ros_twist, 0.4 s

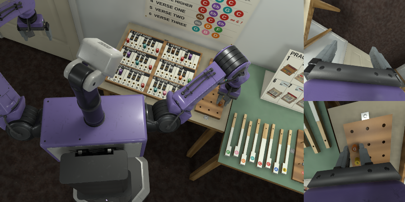R 248 -593 61, -19 8 -98, 41 91 0, 29. L 521 271 254, 0 0 -100, 0 100 0, 94. Base. Camera -269 -92 1290, 40 -11 -91, -8 -99 8

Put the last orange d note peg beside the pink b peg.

right_twist: {linear: {x: 0.000, y: 0.000, z: -0.035}, angular: {x: 0.00, y: 0.00, z: 0.00}}
right_gripper: {position: 0.029}
left_twist: {linear: {x: 0.000, y: 0.000, z: 0.000}, angular: {x: 0.00, y: 0.00, z: 0.00}}
left_gripper: {position: 0.094}
cmd_vel: {linear: {x: 0.000, y: 0.000}, angular: {z: 0.000}}
